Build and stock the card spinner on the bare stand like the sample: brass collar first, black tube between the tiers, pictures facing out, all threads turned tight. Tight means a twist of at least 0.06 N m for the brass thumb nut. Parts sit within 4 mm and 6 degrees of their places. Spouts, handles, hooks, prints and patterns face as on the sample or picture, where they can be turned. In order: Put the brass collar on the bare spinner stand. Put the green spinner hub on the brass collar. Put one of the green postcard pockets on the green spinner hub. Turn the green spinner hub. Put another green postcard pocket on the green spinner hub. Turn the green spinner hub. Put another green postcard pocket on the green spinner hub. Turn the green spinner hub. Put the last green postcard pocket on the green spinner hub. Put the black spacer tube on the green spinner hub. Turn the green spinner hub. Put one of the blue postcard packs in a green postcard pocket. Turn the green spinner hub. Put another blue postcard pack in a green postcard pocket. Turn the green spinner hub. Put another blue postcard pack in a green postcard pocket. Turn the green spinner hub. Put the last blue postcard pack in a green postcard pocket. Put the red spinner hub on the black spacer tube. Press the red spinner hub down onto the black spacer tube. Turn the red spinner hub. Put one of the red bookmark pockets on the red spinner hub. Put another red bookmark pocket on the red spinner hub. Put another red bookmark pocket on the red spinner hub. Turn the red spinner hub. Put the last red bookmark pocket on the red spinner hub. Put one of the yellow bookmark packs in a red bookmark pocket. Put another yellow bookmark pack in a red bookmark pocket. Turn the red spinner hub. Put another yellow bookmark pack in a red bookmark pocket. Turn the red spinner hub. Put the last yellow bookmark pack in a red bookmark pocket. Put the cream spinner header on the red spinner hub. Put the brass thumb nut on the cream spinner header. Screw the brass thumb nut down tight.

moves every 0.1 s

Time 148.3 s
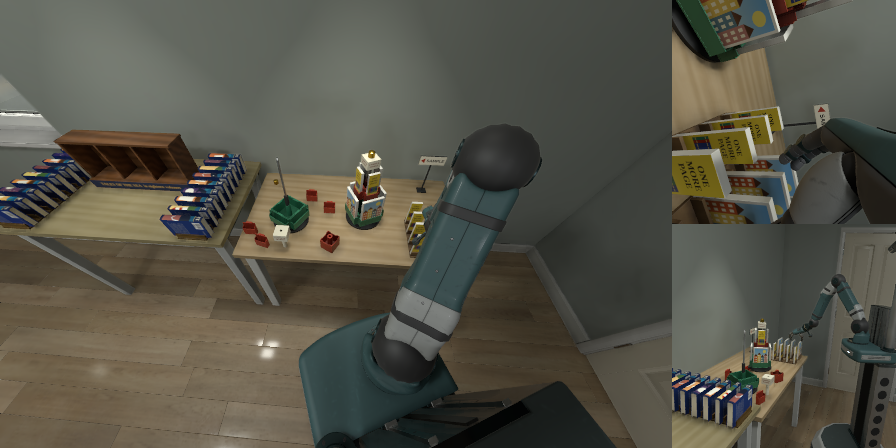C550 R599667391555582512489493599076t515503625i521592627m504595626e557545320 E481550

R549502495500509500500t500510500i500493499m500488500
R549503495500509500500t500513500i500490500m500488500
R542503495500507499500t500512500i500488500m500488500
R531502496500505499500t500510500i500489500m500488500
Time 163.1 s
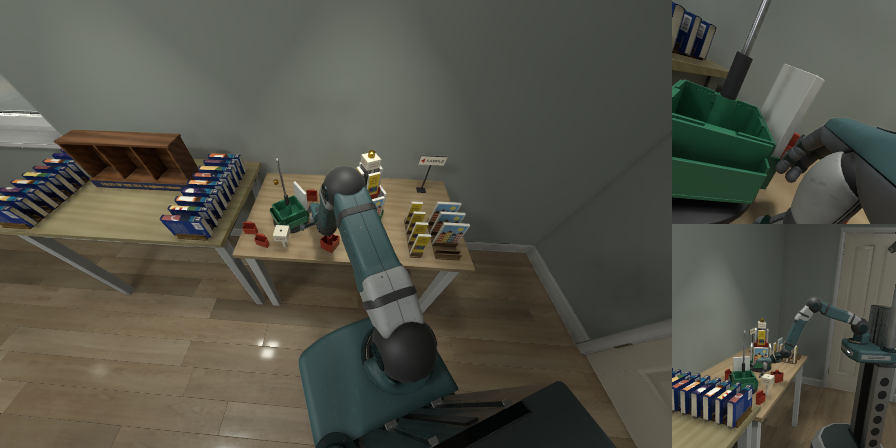C550 R471700432466589529496468595048t515515625i520578625m505578626e507585352 E481550

R499496520490505503500
R498497520490505503500
R496497520491504502500i500501500
R495497518492504502500
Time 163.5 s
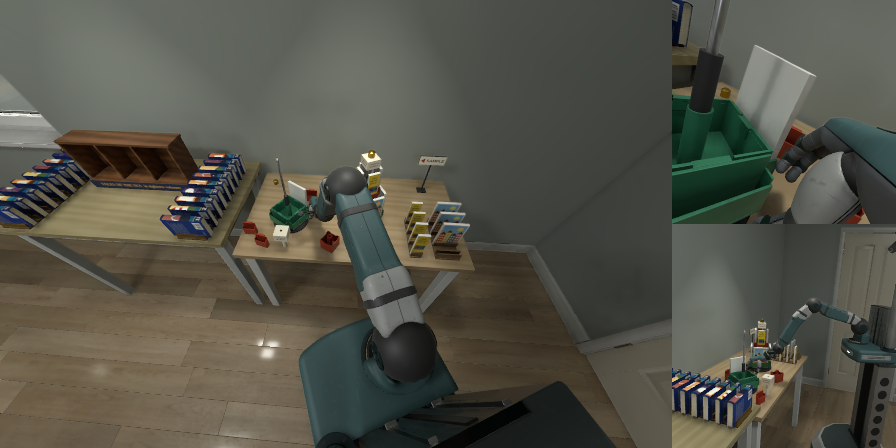C550 R469699439464592519504482598048t515515625i521578625m505578626e507586353 E481550

R495498514493503502500
R499494508495502501500
R505486501498502500500
R509481497
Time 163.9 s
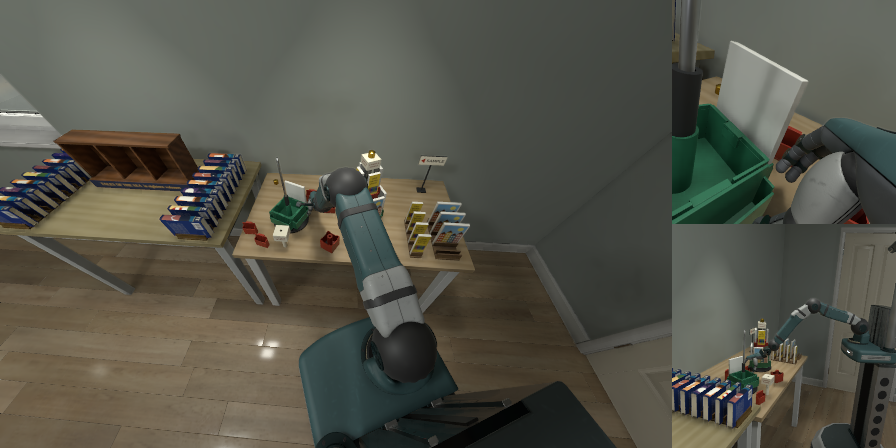C550 R469696443464592513508489599049t515515625i521579625m505578626e508585352 E481550

R509482496
R505487498
hold
hold
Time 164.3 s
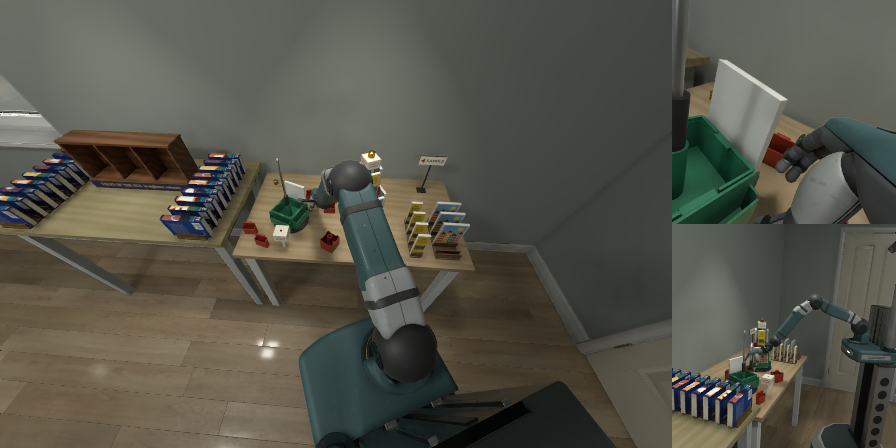C550 R471690442464592514509489599049t515515625i521579625m505578626e509580351 E481550

R501500500
hold
R504497496t500511500i500489500m500490500
R511491490501499498500t501505500i500497500m500498500
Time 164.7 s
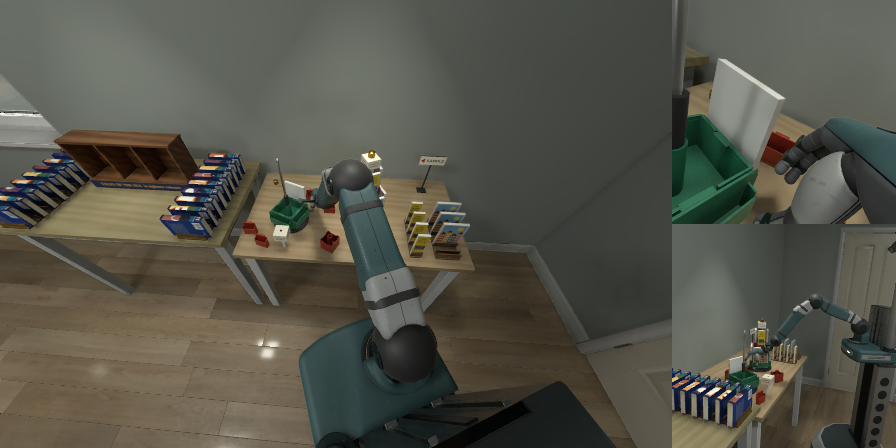C550 R473690441464592514509489599038t515520625i521573626m505573626e510580351 E481550

R522483481502498496500t500504500i500497500m500496500
R534476472502498494500t500502500i500498500m500498500
R542473466502498492500t500506499i500494499m500496499
R547472464502498491500t500504500i500495500m500495500
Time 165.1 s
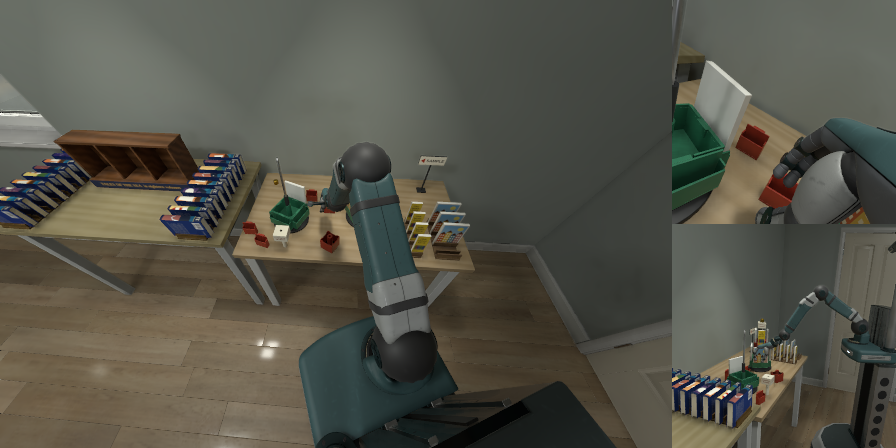C550 R488680429473595516505484599031t515524624i521569625m505571625e516566344 E481550

R549473464502498491500t500505499i500497499m500498499
R550475465501499490500t500501500i500499500m500498500
R552477467501500490500t500505499i500497500m500498500
R554479468501501490500t500499500i500502500m500501500
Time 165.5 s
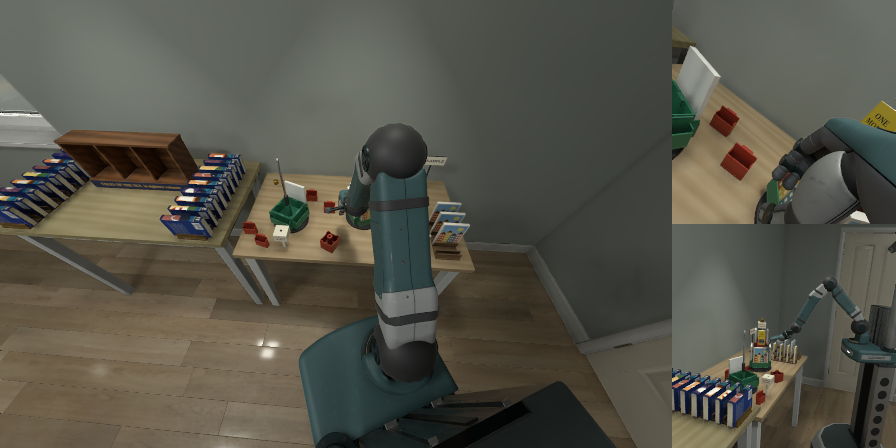C550 R509670415486597519502481598024t515528624i521567625m505568625e525551333 E481550

R556480469501501489500i500501500m499500500
R558482471500502489500
R560484474500502488500
R562486477499503488500
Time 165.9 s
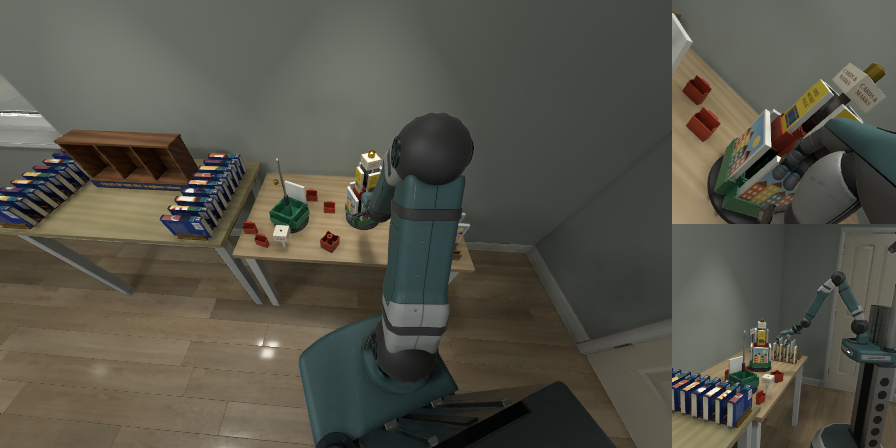C550 R533662404501598521501479598027t515526624i521568625m504568625e534542321 E481550

R564488481499503488500
R566490485498504487500
R568493489498504487500
R568495493497504488500
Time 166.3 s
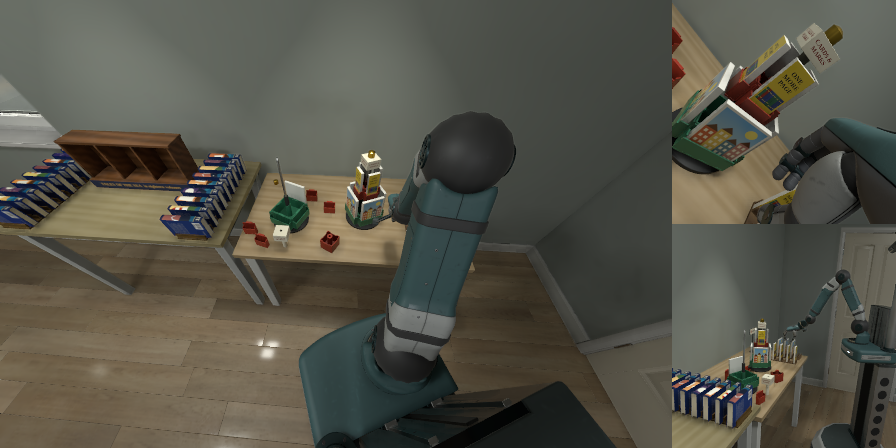C550 R560659398519596519503481598027t515526624i521568625m504568625e541539314 E481550

R569497497497504488500
R570500500496504488500
R571503502496503489500
R570506504496503489500
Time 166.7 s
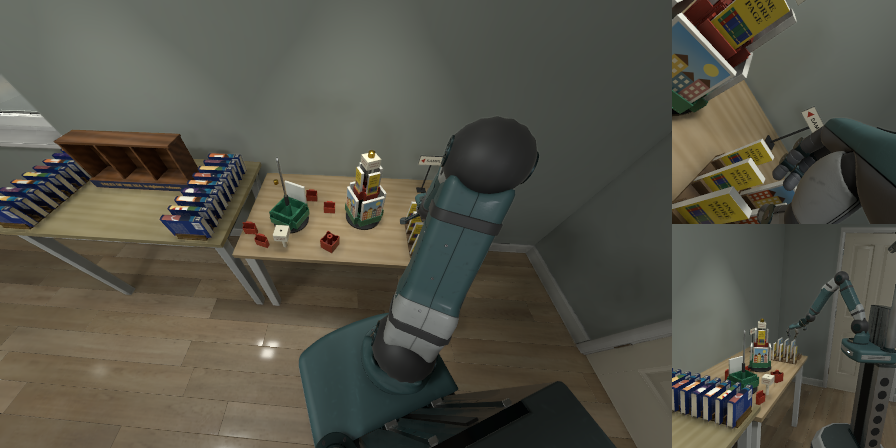C550 R588659399534593512505485599027t515526624i521568625m504568625e550541316 E481550

R569510505496503490500
R568514506495502491500
R563516506495502492500
R554517505497501493500
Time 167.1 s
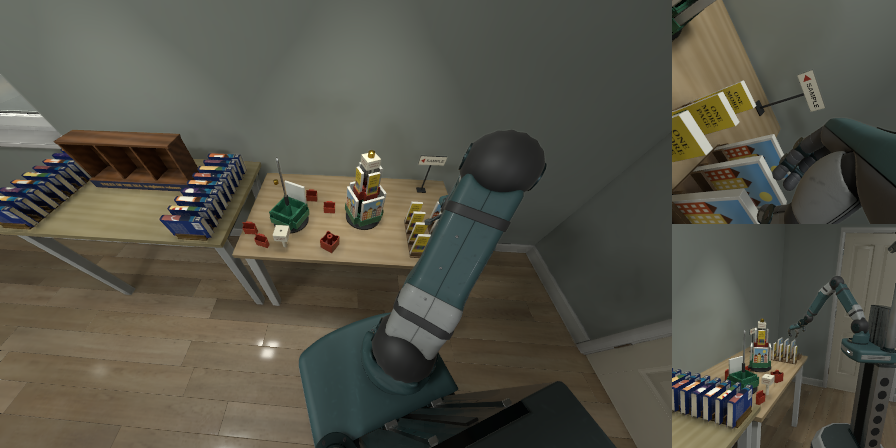C550 R614664401545589505506491599027t515526624i521568625m504568625e561548322 E481550

R542515503498501494500
R529511502498500496500
R517507501
R508503500500500499500
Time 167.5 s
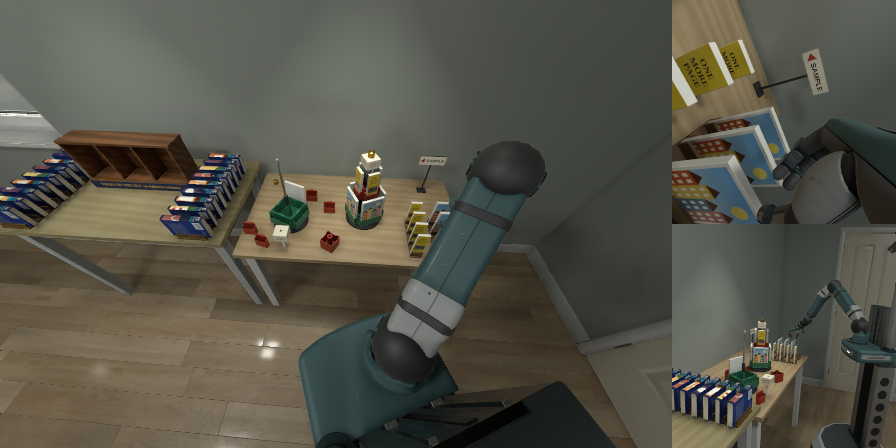C550 R624668402550587503506493600027t515526624i521568625m504568625e568554326 E481550

hold
hold
hold
R501509502500499499500
R502518503
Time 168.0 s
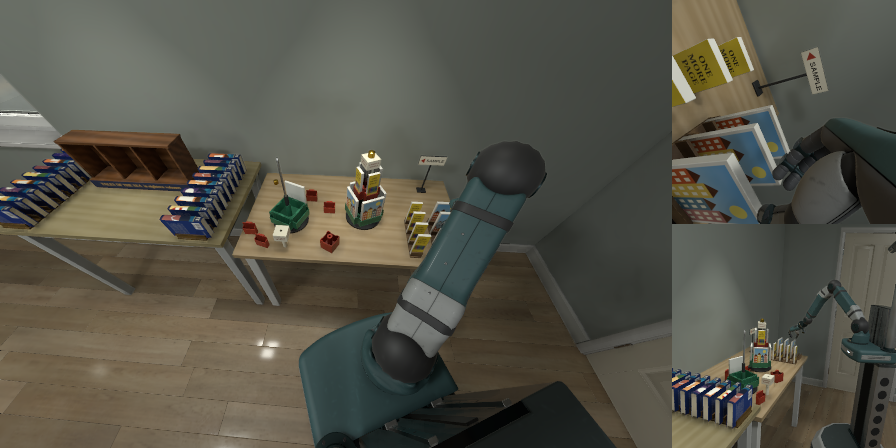C550 R625669403550586503506493600027t515526624i521568625m504568625e569555327 E481550

R502522503
R501521502
R500518501
R500515500
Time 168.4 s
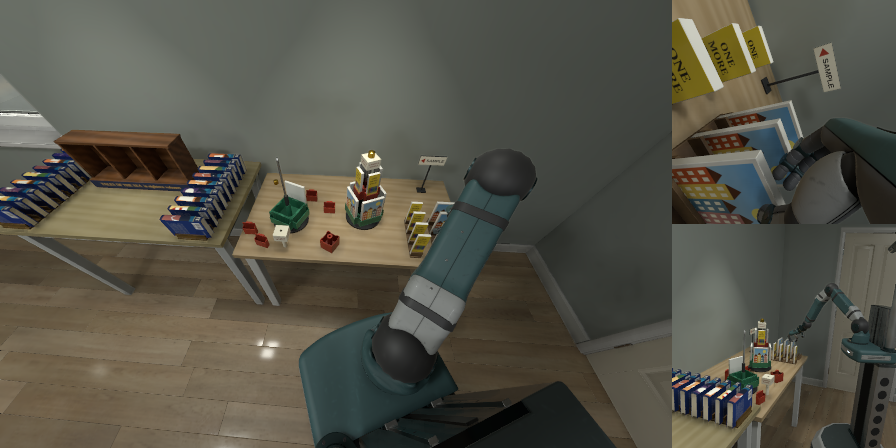C550 R626678404551586503505493600027t515526624i521568625m504568625e572561331 E481550

R500509500
hold
hold
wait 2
Rt500504500i500496500m500495500
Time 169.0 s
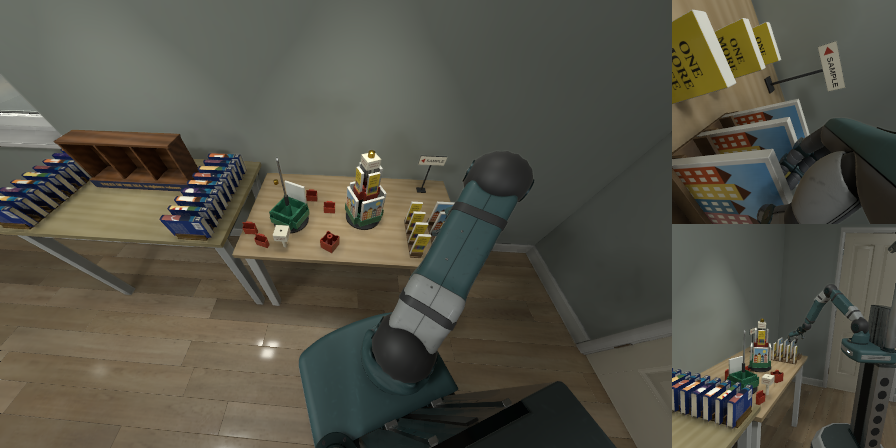C550 R626681404551586504505493600027t515526624i521568625m504568625e572562332 E481550

hold
Rt500504500i500496500m501495500
Rt500503500i500496500m500495500
Rt500503500i500496500m500495500
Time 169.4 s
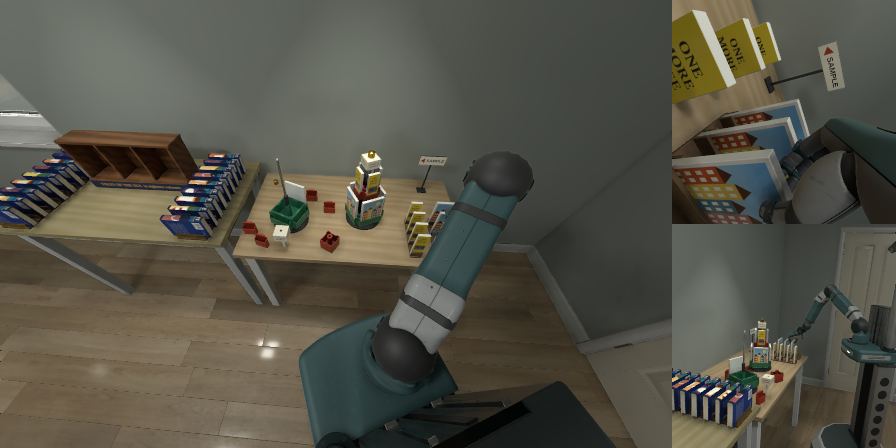C550 R626681404551586504505493600017t515530624i521563625m504562625e572562332 E481550

Rt500503500i500496500m500495500
Rt500503500i500496500m500495500
Rt500504500i500496500m500495500
Rt500499500i500496500m500500499
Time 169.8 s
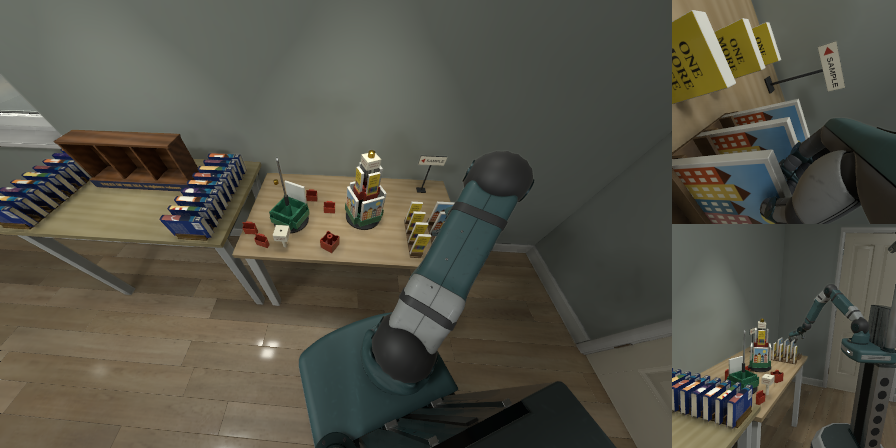C550 R626680404551586504505493600010t515533624i521558625m504557626e572562332 E481550

Ri500496500m500501499
hold
Rt500508498i500498499m500496499
Rt501515496i500495497m501494498
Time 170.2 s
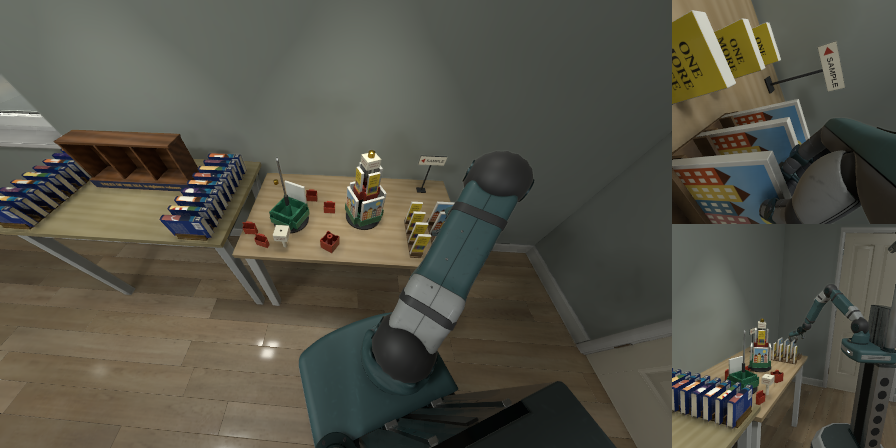C550 R626680404551586504505493600010t515532624i521556625m504557625e572562332 E481550

Rt502518494i500492496m501494498
R500498500t502516495
R500488500m500494498
R500475500i499491497
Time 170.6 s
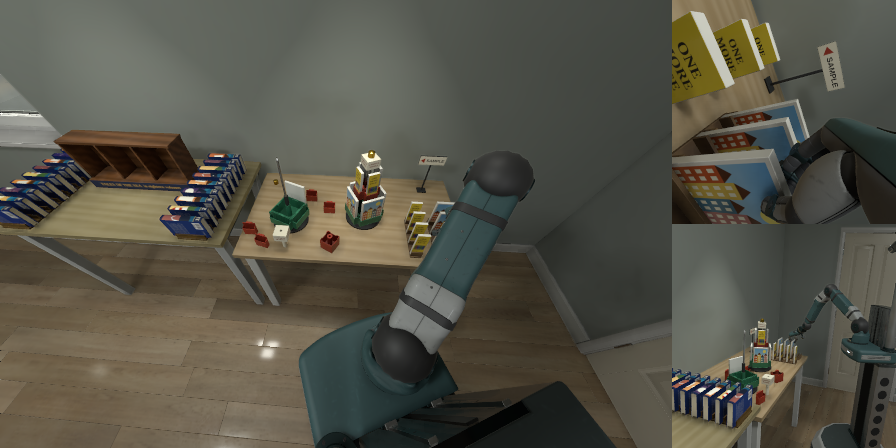C550 R626679403551586503505493600007t516534624i522556625m505557625e572561331 E481550

R499458502500499500500t501515495m500493497
R497446504
R491438506500497499500
R482438507500496499500
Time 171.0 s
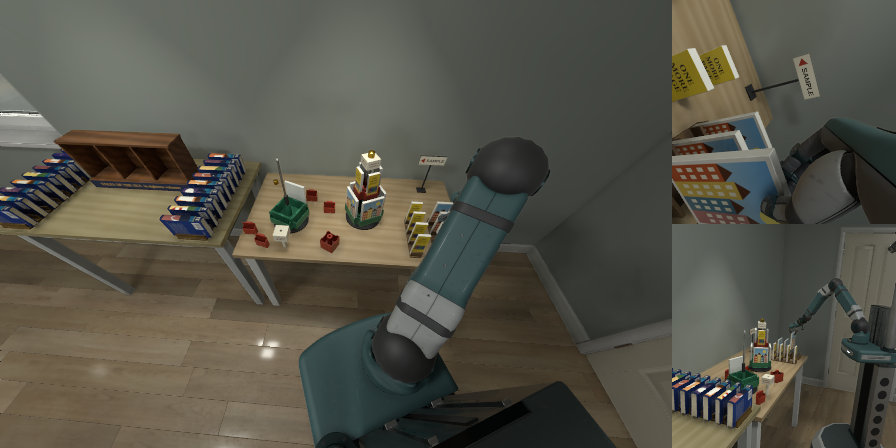C550 R624658405551586504503493600007t516534624i521556625m504556625e565550323 E481550

R472442508500494499500
R463448508500493499500
R454455508500492500500
R448462508500490500500
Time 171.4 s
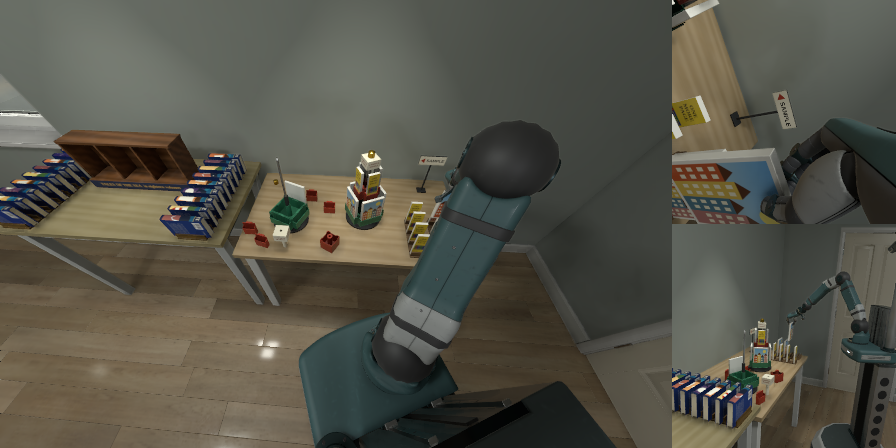C550 R609636408552585510493493599007t516534624i521556625m504556625e553540312 E481550

R442470507500489499500
R439475507501488499500
R436481506501488500500
R434487505500487500500
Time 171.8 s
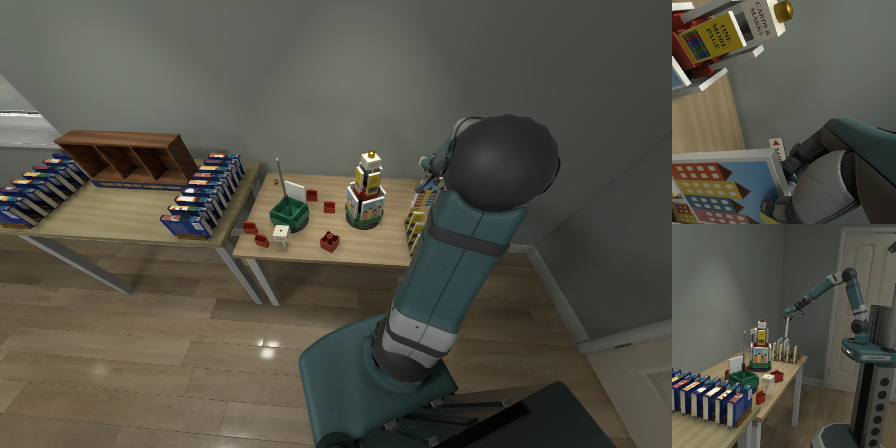C550 R585625411550584519477492597007t516534624i521556625m504556625e543534303 E481550

R433492505500486500500
R433496505500486500500
R432500504501486500500
R432502503501486500500
